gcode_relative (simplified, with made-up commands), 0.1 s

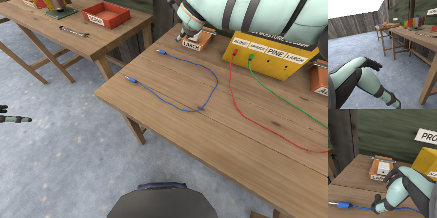R 755 -100 93, 41 35 -84, 63 -78 -2, 23, tips 14 15 91, 14 64 92, 6 36 63. L 427 431 51, 54 -21 -81, -39 -92 -3, 81, tips 13 10 103, 18 -89 104, 3 -89 105. Base. Camera 249 -1 357, 52 -3 -85, -3 -100 1

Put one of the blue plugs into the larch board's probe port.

T1 G91 G1 X3.7 Y9.9 Z-7.0 A-0.6 B-0.7 C3.5 S23.2
